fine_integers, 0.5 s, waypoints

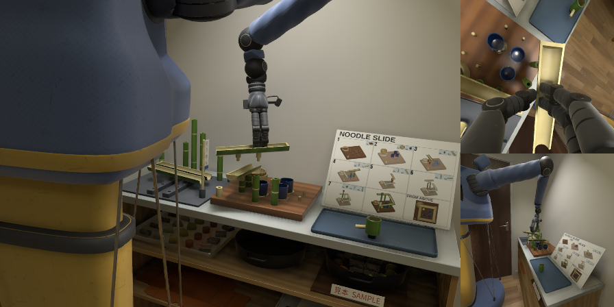R 592 -291 1039, -27 -14 -95, -92 -25 30, 0, tips 0 -11 176, 15 11 178, -15 11 178. Base. Camera -751 -500 1341, 94 22 -24, 23 -97 3
59153,-29076,103905,22823,-17187,-1858,0,0,-1104,17606,1517,1073,17772,-1517,1080,17779,0,0,0

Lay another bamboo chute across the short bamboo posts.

58127,-35980,100870,18536,-22068,-2813,0,0,235,17007,1517,45,17339,-1517,55,17345,4,9,1
